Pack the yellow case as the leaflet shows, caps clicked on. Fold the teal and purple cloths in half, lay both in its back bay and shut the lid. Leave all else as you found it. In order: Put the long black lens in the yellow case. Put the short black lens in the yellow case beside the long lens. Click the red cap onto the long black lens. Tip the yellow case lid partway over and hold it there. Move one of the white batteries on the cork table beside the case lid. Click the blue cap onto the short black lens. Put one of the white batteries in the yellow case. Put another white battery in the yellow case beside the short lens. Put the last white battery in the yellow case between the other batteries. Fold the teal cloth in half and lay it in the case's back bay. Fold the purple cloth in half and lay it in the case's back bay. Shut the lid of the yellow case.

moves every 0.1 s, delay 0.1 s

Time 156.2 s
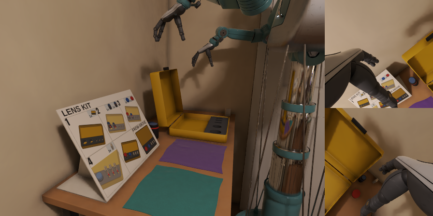C515 R561513575500600500405500532096t515488623i521606624m504606625e657467567 L504482480500600500595500469096t515512623i521394624m504394625e564456413

hold
R499494497
R498485491
R496474485500499500500
R494465478
R493459475500499500500
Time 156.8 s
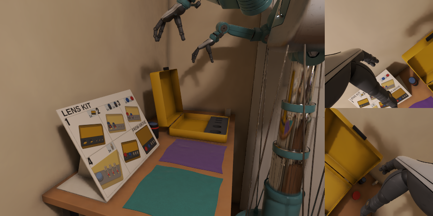C515 R560503569500600500405500531096t515488623i521606624m504606625e655466567 L505482480500600500595500469096t515512623i521394624m504394625e564456413

R493457474
R493456474500498499500
R493456474
R493457474
R493457474499499500500
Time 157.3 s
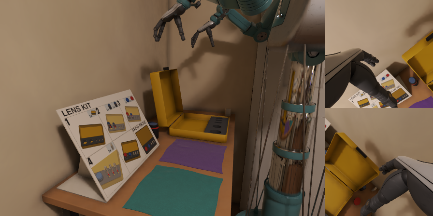C515 R556479555500600501404500529096t515488623i521606624m504606625e641464566 L505482480500600500595500469096t515512623i521394624m504394625e564456413

R493457474
R493457475500498500500
R494463478
R496473484
R498485491
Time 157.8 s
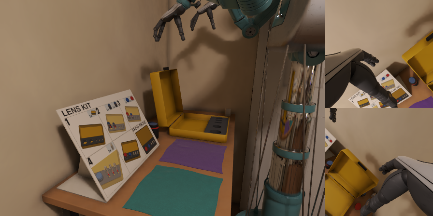C515 R553460544500600500404500527096t515488623i521606624m504606625e627459564 L504482480500600500595500469096t515512623i521394624m504394625e564456413

R499494496
hold
hold
hold
R500501500 L500501500
R500504501e500504501 L500504500e501506502
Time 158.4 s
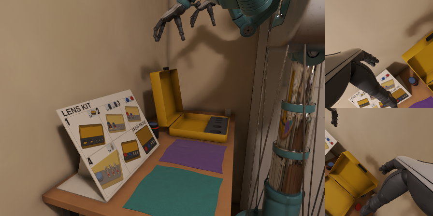C515 R552458542500600500404500527096t515488623i521606624m504606625e623458563 L504482480500600500595500469096t515512623i521394624m504394625e564456413

R500508501e500508500 L500508500e502511503
R500512500e499513499 L500513500e503515503
R500516500e499516499 L500515500e502518503
R500520500e500520499 L500520500e502522503
R500523500e501522499 L500523500e503524503
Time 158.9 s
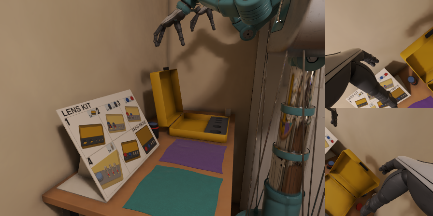C515 R552464542500600500404500527096t515488623i521606624m504606625e623463563 L505488480500600500595500469096t515512623i521394624m504394625e565463414

R500526500e502524499 L500526500e504525502
R500525500e502523499 L500525500e503524502
R500521500e500521500 L500521500e501522502
R499519500e499520500 L500519500e501522502
R500520500e499521500 L500520500e501522502
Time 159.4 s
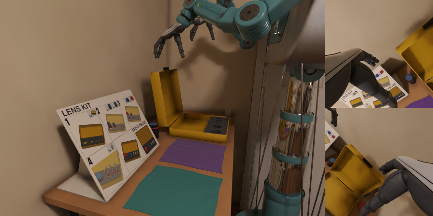C515 R552477542500600500404500527096t515488623i521606624m504606625e624475562 L504501480500600500595500469096t515512623i521394624m504394625e567475415

R500521500e499522500 L500521500e501522501
R500520500e498521500 L500520500e500522501
R500521500e499521500 L500521500e500522502
R500520500e499521500 L500521500e500522502
R500522500e499522500 L500522500e501523501
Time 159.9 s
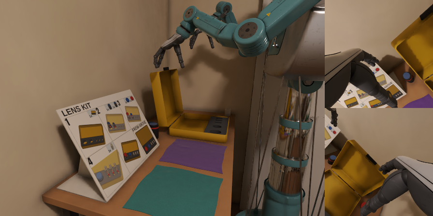C515 R552488542500600500404500527096t515488623i521606624m504606625e623487562 L504512480500600500595500469096t515512623i521394624m504394625e567487416

R500521500e498522500 L500521500e500523502
R500522500e498522500 L500522500e500523502
R500521500e498522500 L500521500e500523502
R500522500e498522500 L500522500e500523502
R500522500e499523500 L500522500e500523502
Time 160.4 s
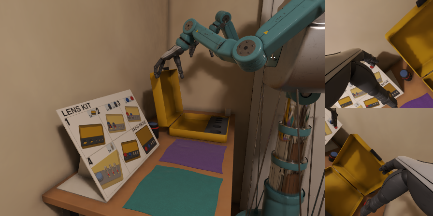C515 R552499542500600500404500527096t515488623i521606624m504606625e623499562 L504524480500600500595500469096t515512623i521394624m504394625e567500417

R500521500e498522500 L500521500e500523502
R500521500e498522500 L500521500e500523502
R499520500e497521500 L500520500e499523502
R500521500e497522500 L500521500e499523502
R500522500e498523500 L500522500e500524502
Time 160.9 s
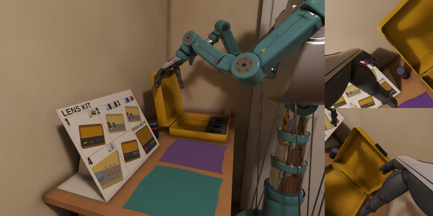C515 R552512542500600500404500527096t515488623i521606624m504606625e622513563 L504536480500600500595500468096t515512623i521394624m504394625e567515417

R500522500e498523500 L500522500e500524502
R500522500e498522500 L500522500e499523502
R500520500e497521501 L500520500e499523501
R500521500e497522501 L500521500e499523502
R500521500e497523500 L500521500e499524502
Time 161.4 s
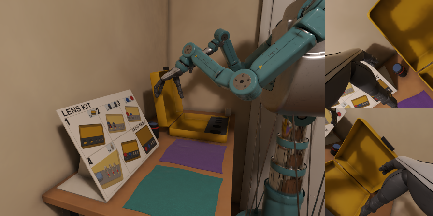C515 R552524542500600500404500527096t515488623i521606624m504606625e621525563 L504548480500600500595500469096t515512623i521394624m504394625e567528418

R500521500e497523500 L500521500e500524503
R500520500e497522501 L500520500e500524503
R500518500e495521501 L500518500e499523503
R500515500e492520501 L500515500e498522504
R500510500e494514500 L500510500e499517504
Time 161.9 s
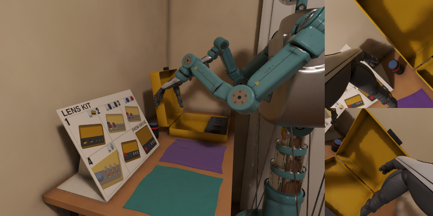C515 R552533542500600500404500527096t515488623i521606624m504606625e619535563 L504557480500600500595500468096t515512623i521394624m504394625e567539419

R500506500e497508500 L500506500e500509503
R501502500 Le501503502
hold
L500501500
L500501500
hold
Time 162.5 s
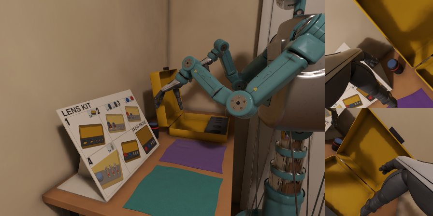C515 R552535542500600500404500527096t515488623i521606624m504606625e618539563 L504559480500600500595500469096t515512623i521394624m504394625e567544421

L499502501500501500500t500497501i500503501m500503500
L493507505501504502500t500492501i500508501m500509500e496497493
L485513509502508504500t500488501i500511501m500512500e490494486
L478520514504513506500t500488500i500512500m500512500e485490482
L473525518505516507500t500496500i500502500m500501500e483487483
L470527519505516508500t500486501i500509501m500505500e486488492
